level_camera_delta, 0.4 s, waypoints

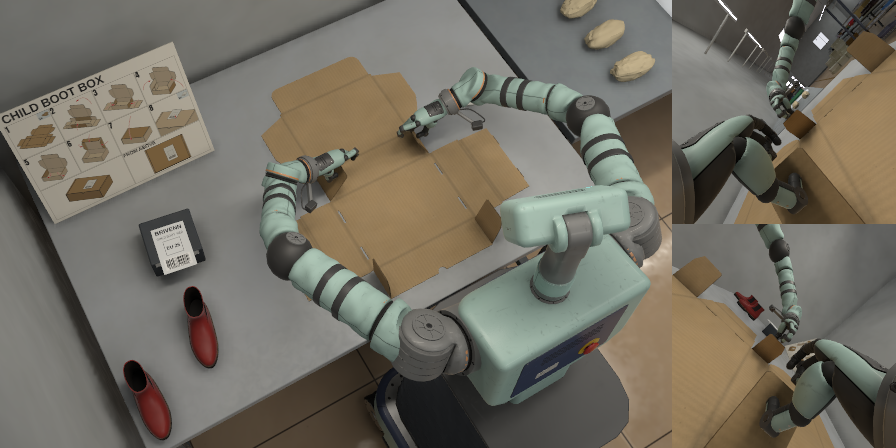R 229 1616 984, -46 86 -21, -79 -51 -34, 29, tips 14 11 91, 13 68 91, 5 37 63. L 77 1615 898, 41 87 29, -70 50 -51, 30, tips 14 -10 91, 13 -68 91, 5 -37 62. Base. Camera 1696, 3 91 42, 100 -3 0

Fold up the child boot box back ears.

R466536479506500487502t500498500i500500501m500500500 L536537518493500511501t500502500i500500500m500500500 B500500500
